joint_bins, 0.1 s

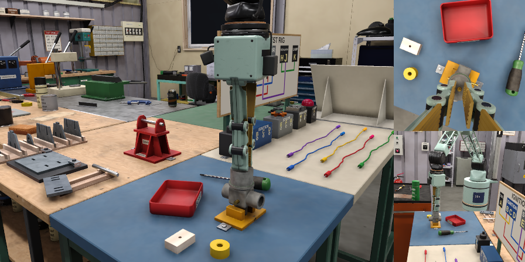R joints 32 50 78 0 52 43, 814 -492 137, 0 0 -100, 97 26 0, 16. Torso joints 163. Camera 272 -836 359, 73 63 -25, 65 -76 -1

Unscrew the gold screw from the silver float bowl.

128 128 128 128 128 159 23 128
